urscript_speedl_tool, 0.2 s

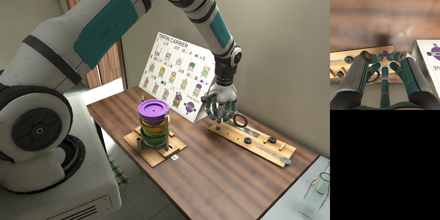R 197 552 736, 0 100 -1, 26 1 96, 25, tips 0 -21 147, 20 -7 146, 12 17 147, -12 17 147, -19 -6 147. Base. Camera 1384, -2 57 82, 100 3 0

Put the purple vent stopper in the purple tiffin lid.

speedl(in_tool([0.000, 0.002, 0.146, 0.00, 0.00, 0.00]), a=5)
rq_move(215)
set_thumb([0.000, 0.000, 0.000])
set_index([0.000, 0.000, 0.000])
set_middle([0.000, 0.000, 0.000])
set_ring([0.000, 0.000, 0.000])
set_little([0.000, 0.000, 0.000])
set_base([0.000, 0.000, 0.00])
